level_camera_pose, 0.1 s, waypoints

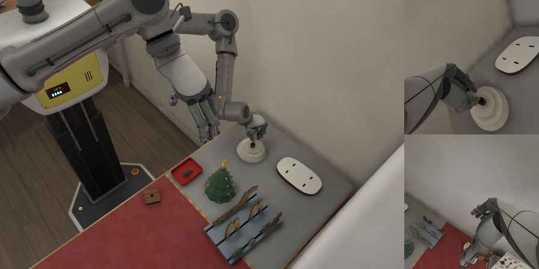R -9 461 419, 0 100 0, 67 0 -74, 104, tips 9 -10 133, 25 112 135, 7 113 135, -11 113 131. L 252 1004 782, 0 100 0, -88 0 -48, 12, tips 17 -40 133, 25 -65 135, 6 -70 135, -11 -63 132. Base. Camera 1111, 2 78 62, 100 -2 0
R498615355500600500567500426104t500500500i500500500m500500500r500500500 L563751446500600500412500452012t500500500i500500500m500500500r500500500 B500500500

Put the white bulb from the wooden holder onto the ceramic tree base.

L563751446500600500412500453000t500478491i499512496m500510496
